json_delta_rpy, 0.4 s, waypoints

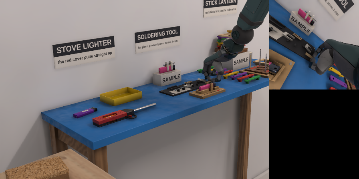R 567 106 3, 5 4 -100, 99 13 6, 0, tips 18 35 106, 19 54 107, 6 44 70. Base. Camera -535 919 391, 88 -39 -29, -41 -91 -4

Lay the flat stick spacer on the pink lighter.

{"arm": {"position": {"x": -17.0, "y": 13.3, "z": 37.3}, "rotation": {"roll": -0.3, "pitch": 0.4, "yaw": 0.5}, "thumb": {"thumb_x": -0.3, "thumb_y": 1.6, "thumb_z": -1.2}, "index": {"index_x": -0.1, "index_y": -2.2, "index_z": -1.4}, "middle": {"middle_x": -0.1, "middle_y": 0.0, "middle_z": -1.3}}, "base": {"forward": -0.1, "left": 0.0, "turn_left": 0.0}}
